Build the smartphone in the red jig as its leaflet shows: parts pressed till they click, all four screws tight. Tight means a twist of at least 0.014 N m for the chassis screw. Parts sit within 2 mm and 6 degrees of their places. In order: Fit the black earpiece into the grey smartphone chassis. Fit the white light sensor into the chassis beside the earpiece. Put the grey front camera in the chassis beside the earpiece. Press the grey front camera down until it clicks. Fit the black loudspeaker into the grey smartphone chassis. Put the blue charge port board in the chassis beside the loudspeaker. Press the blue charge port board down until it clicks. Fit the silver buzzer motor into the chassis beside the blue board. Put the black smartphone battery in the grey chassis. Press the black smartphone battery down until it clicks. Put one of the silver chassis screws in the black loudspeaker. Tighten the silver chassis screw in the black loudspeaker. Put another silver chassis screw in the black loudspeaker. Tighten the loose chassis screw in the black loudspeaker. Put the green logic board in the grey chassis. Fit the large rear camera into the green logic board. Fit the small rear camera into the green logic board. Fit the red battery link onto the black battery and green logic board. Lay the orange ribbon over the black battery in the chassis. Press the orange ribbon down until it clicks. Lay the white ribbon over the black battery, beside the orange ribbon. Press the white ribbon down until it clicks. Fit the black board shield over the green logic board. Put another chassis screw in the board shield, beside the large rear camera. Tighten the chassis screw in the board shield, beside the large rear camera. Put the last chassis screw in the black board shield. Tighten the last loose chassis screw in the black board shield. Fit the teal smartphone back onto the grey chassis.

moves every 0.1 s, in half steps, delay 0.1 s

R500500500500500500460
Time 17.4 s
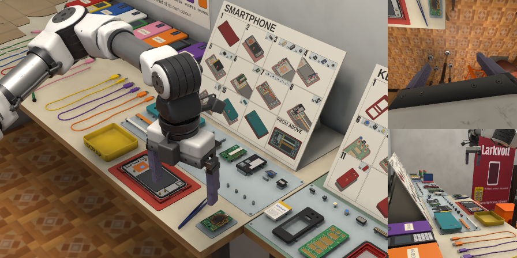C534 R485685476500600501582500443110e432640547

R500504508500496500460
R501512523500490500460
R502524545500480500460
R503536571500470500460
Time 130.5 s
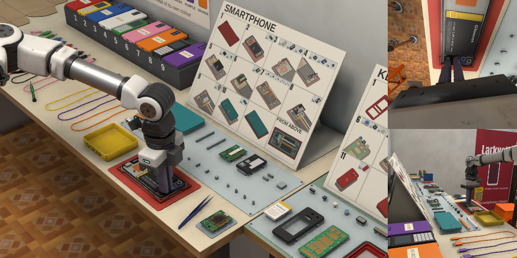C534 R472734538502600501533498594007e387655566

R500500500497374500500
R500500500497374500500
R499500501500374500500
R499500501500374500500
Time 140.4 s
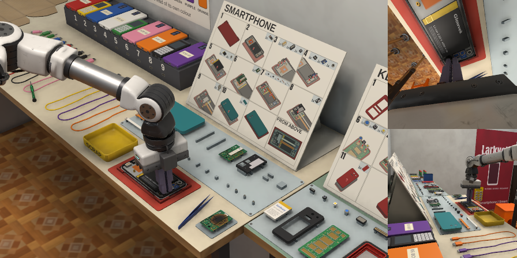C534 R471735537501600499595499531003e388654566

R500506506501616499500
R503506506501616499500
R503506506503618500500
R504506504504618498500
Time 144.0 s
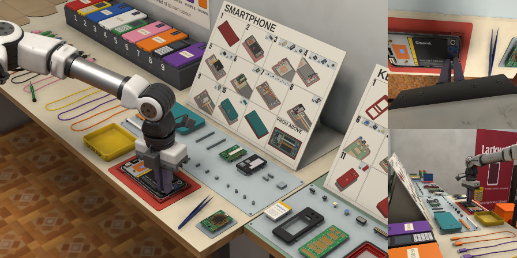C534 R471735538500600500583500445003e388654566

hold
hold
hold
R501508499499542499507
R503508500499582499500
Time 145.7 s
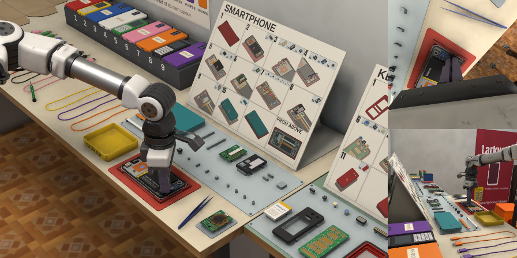C534 R471735538501600500490500401003e388654566

R499502499
R500502500
hold
hold
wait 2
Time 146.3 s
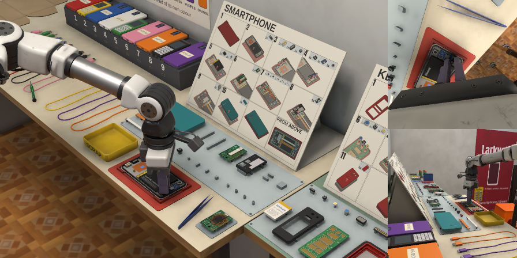C534 R471735538500600500490500401010e388654566

R500498500500500500503
R500492500
R503480500500498500500
R507472501500490500500
R524476500500460500500
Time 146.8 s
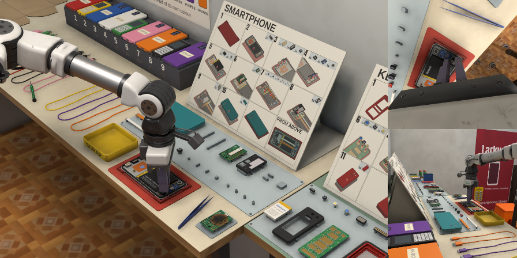C534 R471732538500600500491500400013e388653566

R541486499500426500500
R554494500500404500500
R557498500500396500500
R558500499499394499500
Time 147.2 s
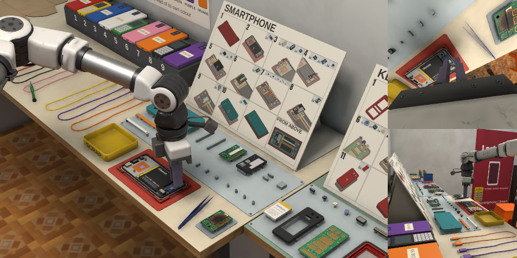C534 R479730538500600500541500409013e394651565

R558500499499392499500
R558500499499392499500
R558500501500392500500
R558500501500392500500
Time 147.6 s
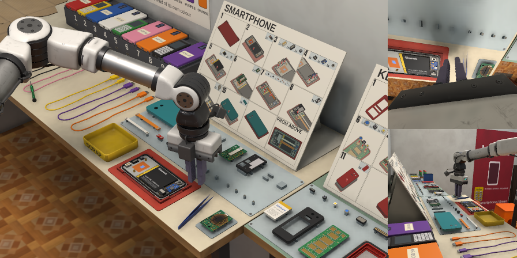C534 R491730537500600499592499460013e405651563

R559498500499392499500
R558498499500392497500
R558500499499394499500
R554504500499398499500
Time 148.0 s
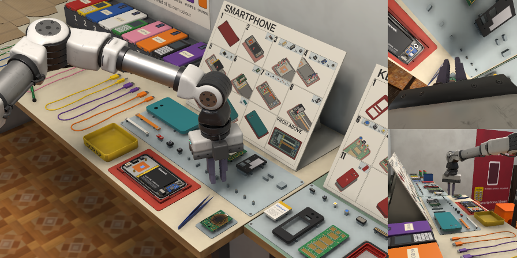C534 R504729537501600499591499542013e418651558

R548512501499408499500
R533522500500440500500
R516528501500474500500
R503522500
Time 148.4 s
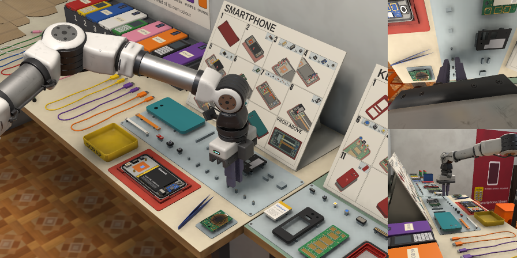C534 R511732537501600499564500577013e424652555

R500510500
R500500500501500499500
hold
hold
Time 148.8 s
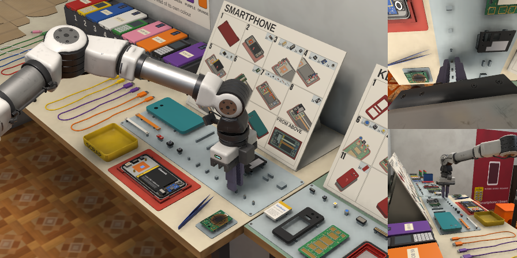C534 R511734537502600500563499577013e424654555

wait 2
R497504500500500503494
R494508500502498504500
R496508499
hold
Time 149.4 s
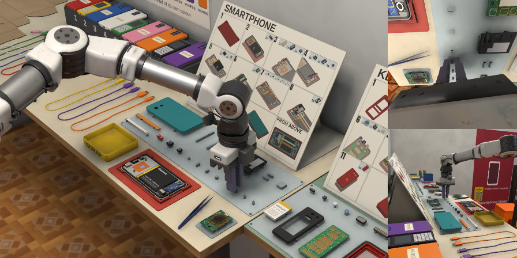C534 R510735537500600501563500578013e425654555

hold
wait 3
R500504500
R500508500500502500500
R500510500
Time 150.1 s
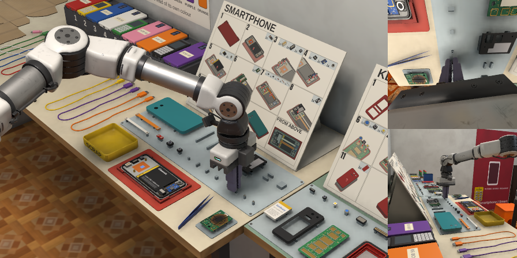C534 R510736537500600501563500578005e425654555

R500510500
hold
R500512500
hold
hold
R500512500500500500497
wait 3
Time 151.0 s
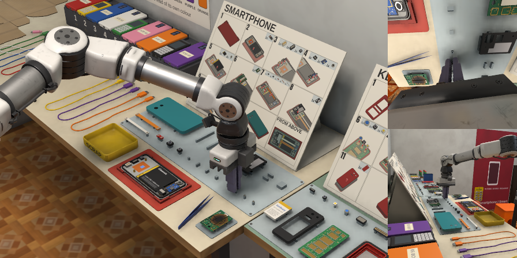C534 R510736537501600501563499577005e425654555

hold
hold
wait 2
R500512500500500500509
hold
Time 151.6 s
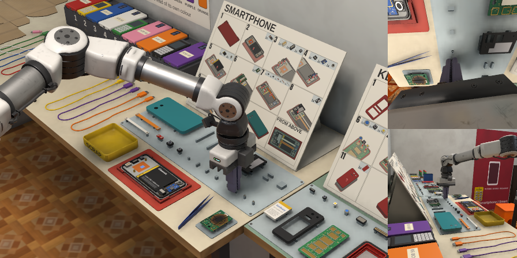C534 R510736537500600501563499577002e425654555

hold
hold
hold
R500512500500500500509
hold
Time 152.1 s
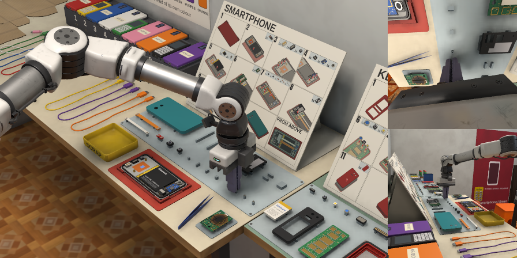C534 R510736537501600501563499577003e425654555

R499512501500500503509
hold
hold
R499508501500500500500
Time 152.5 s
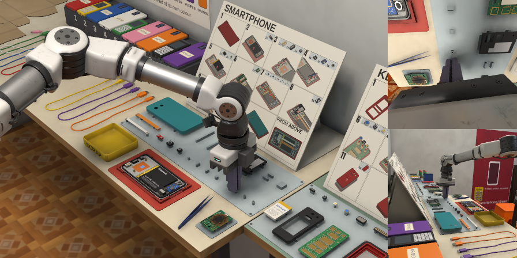C534 R510736537500600500564499577003e425654555

R499504501
R499498501
R499494499
R499490499
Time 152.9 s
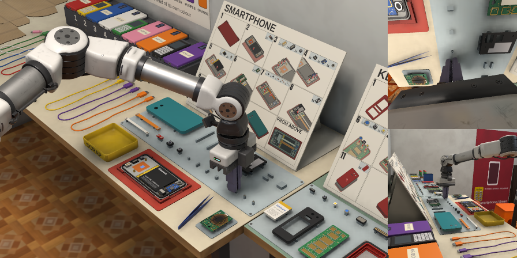C534 R510736537500600500564499577004e425654555

R500490500500500500509
R500494500500500500497
hold
R500500500
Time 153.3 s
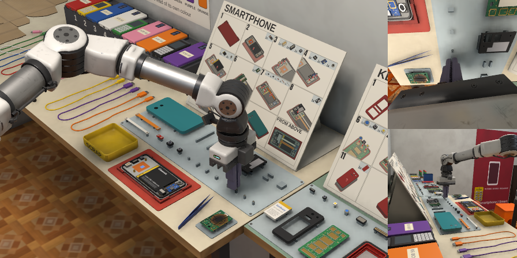C534 R510734537500600501563499577002e424653555

hold
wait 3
R500502500500500500513
hold
R501502501
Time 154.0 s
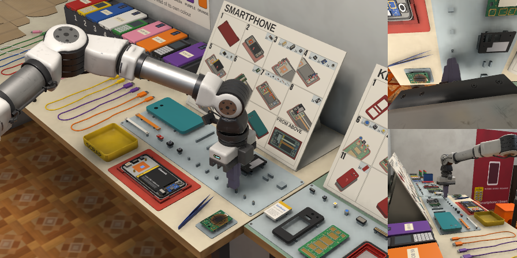C534 R510734537500600501564499577000e424653555

hold
hold
hold
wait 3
R500500500499532501500
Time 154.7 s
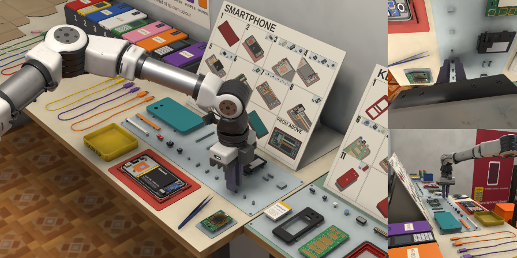C534 R510734538500600501563499577013e425653555

R503502500499562501500
R503502500499580501500
R503500500501576501500
R501500501501550501500
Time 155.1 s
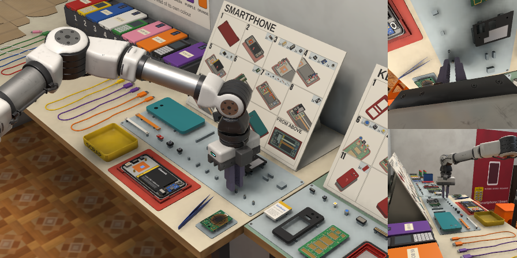C534 R511735537500600500586500552013e425655555

hold
hold
hold
hold
hold
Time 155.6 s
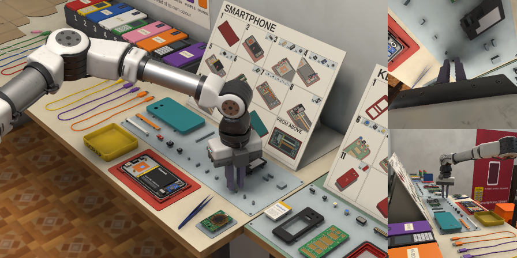C534 R511735538499600501595501532013e425655555

hold
R500502500500500500495
R501506501500502500500
hold
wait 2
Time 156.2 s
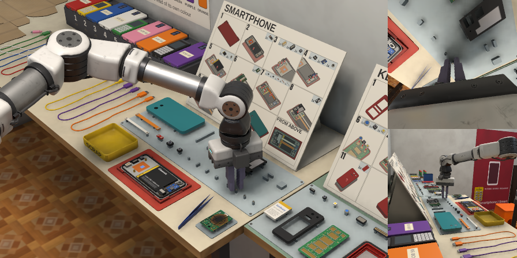C534 R511735538499600500595501531006e426656555

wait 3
R500504500500502500500
R500508500500504500500
R500512500
R500512500
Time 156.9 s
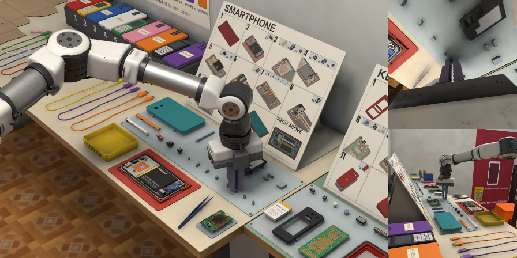C534 R511736538499600500595501530006e426656555

R500514500
hold
hold
R499514501500500500497
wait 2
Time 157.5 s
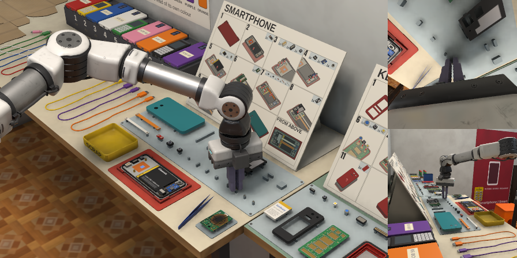C534 R511736538499600500596500529006e426656555

hold
R500514500
hold
R500514500499500501509
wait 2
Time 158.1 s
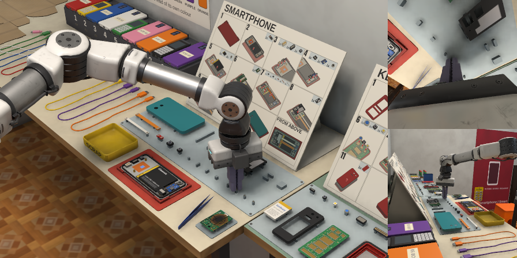C534 R511736538500600500596500529003e425656555

R499514501501500501500
R499514501501500501509
hold
hold
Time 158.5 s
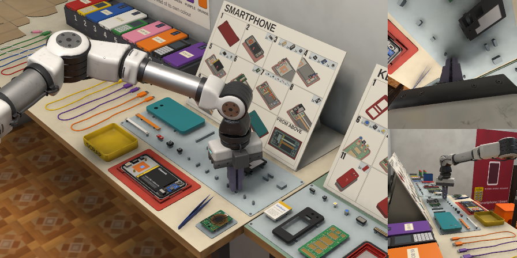C534 R511736538499600500596501529004e426656555

R500510500
R500504500
R500500500
R500496500
R500490500
R500488500
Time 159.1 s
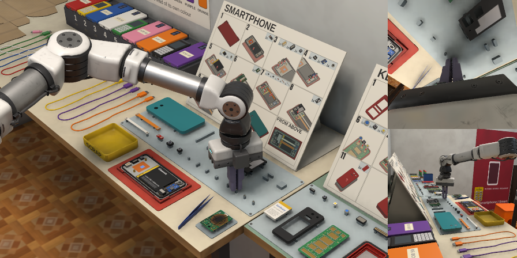C534 R511735538499600500596501529004e426656555

hold
hold
R500500500
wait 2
R497488500500496500500
R493476499500488500500
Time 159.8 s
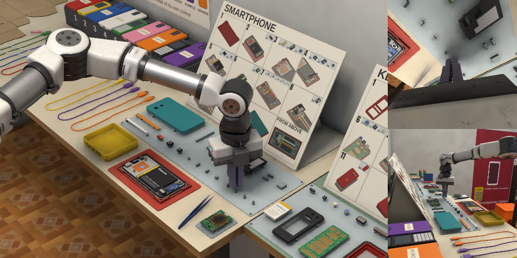C534 R511734538499600500596501529004e425655555

R479476500501462499500
R464486497501432499500
R452494497499410499500
R447498495499402499500
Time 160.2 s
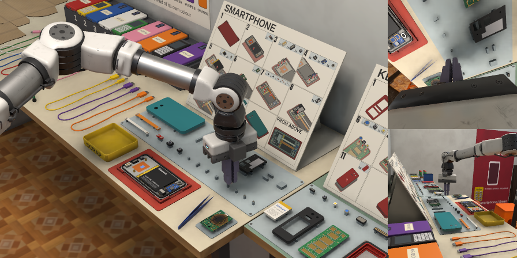C534 R506730537500600501581500558004e419650557

R445500496499398499500
R446502494500396500500
R446502497500396500500
R446502497499396499500
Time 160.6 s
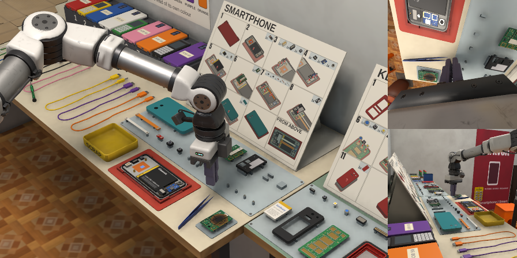C534 R495730536500600501524499597004e411645560

R445500496500396497500
R446500494499396499500
R447500495499396499500
R446502497499396499500
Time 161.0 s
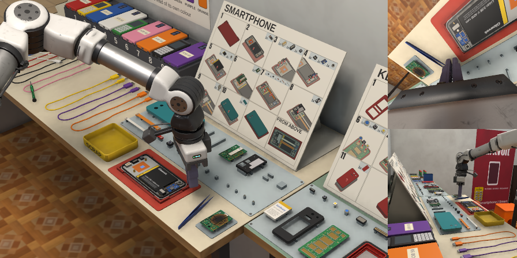C534 R486730536501600501462500593004e404641561

R445500496499396499500e449494508
R445500496499398499500e449498508
R450502495497404497500e455494505
R455504497499414499500e462496503
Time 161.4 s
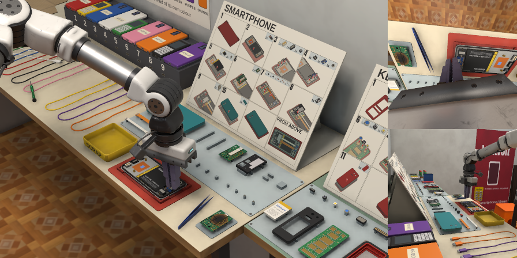C534 R474730535502600501411501545004e394638562

R469512496497438500500e471518508
R483520498499466501500e485532511
R494516500500488500500
R497508500500496500500
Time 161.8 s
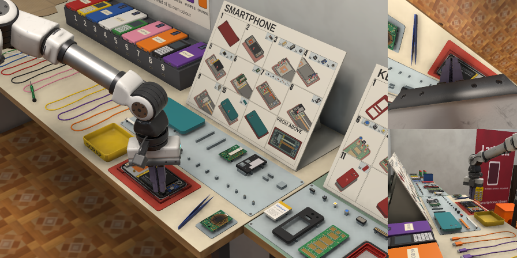C534 R468732534502600501400502502004e388640563

hold
hold
hold
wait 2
R501500499500500503500
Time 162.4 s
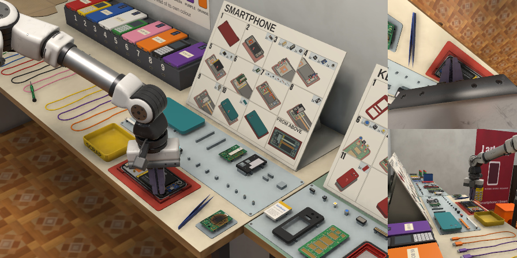C534 R468733534502600501400502500004e388641563

R503502497499500504500
R501502499499500504500
hold
hold
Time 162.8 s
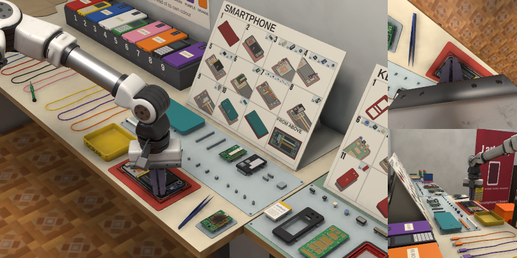C534 R468734534500600500400500500004e390641563

hold
R501500499500506500500
R501500499500512500500
R500502500
hold
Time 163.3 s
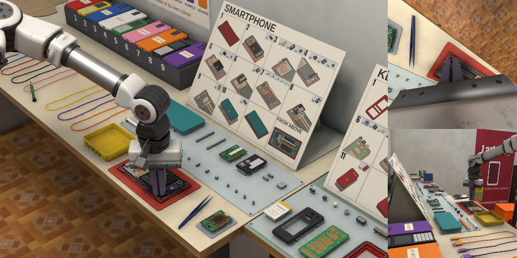C534 R468734534500600500400500505004e390641563

R500504500
R501504501
hold
hold
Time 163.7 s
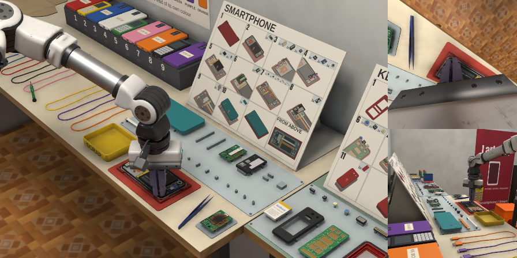C534 R468734534499600500400499505004e390642563

R501500499501500499509
hold
hold
hold
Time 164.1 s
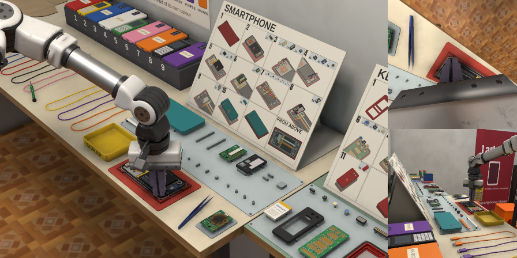C534 R468734534500600501400500505004e390642563

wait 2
R501500501
R501502501497508500500
R499502501499542501500
R499502501500580500500
R497500503501604499500
R497500503500608500500
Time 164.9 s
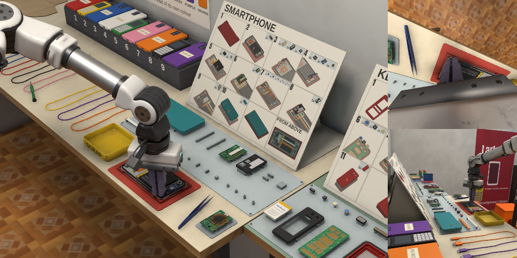C534 R467735534499600500405499532004e390642564

R499500504501608501500
R499500504501608501500
R499500504501610499500
R499500504500610500500
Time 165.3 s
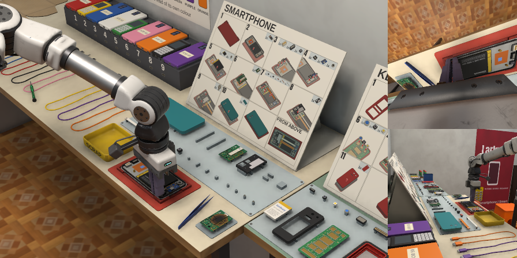C534 R467735535499600501452498587004e389644564

R500500506500608500500
R502500504501600501500
R502500504501566499500
R500500503501528499500
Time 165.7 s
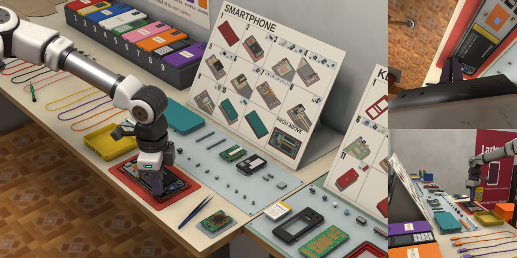C534 R467735536500600502523498597004e387645564

R501500501500506500500
hold
hold
R499500501500498500510
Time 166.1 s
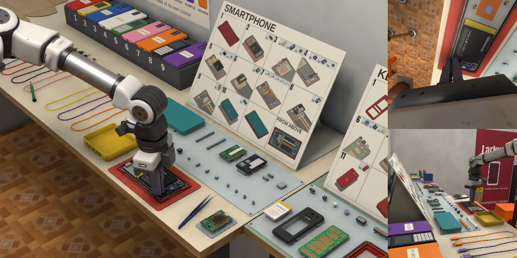C534 R467735536500600502536498593004e387645564

R499500501500498500505
hold
hold
R500500500
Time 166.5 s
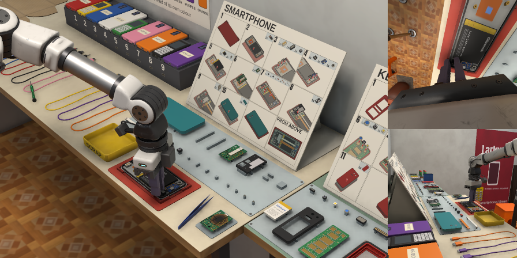C534 R467735536500600501535498594007e387645565

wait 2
R500496500
R499496499500478500500
R496496499497438500500
R496500496496408502500
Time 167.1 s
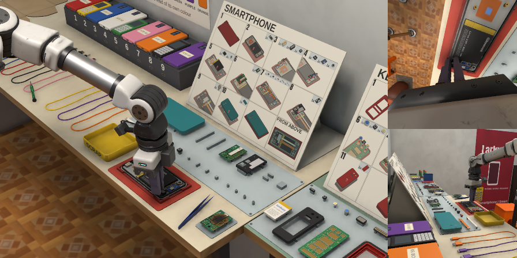C534 R467734536500600502531498595008e387645564

R498500496497396500500
R500500494499394499500
R503500494499392499500
R503500494499392499500
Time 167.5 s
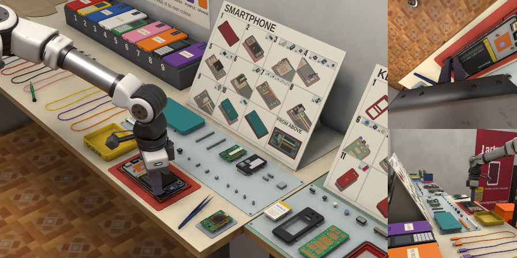C534 R466734535500600500465500594008e387644564

R504500496499394499500
R504500498499394499500
R506500500497394500500
R506500500497394500500
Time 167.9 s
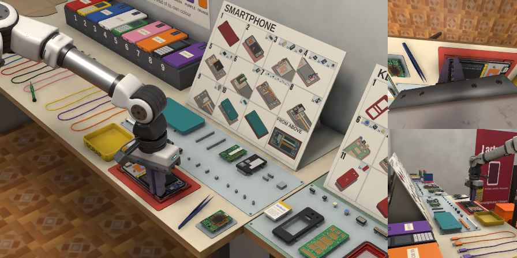C534 R467734534501600499407502537008e388641564

R507500498499394499500
R504500498500416500500
R503500500500454500500
R501504501
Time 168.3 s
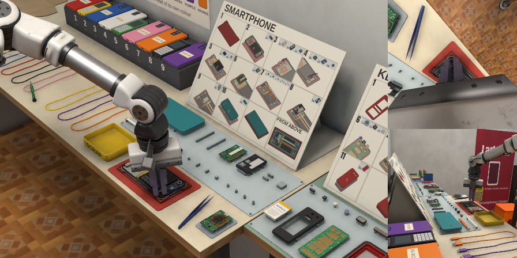C534 R468734534502600500402502478008e389640563

R500508500
R500510500
hold
hold
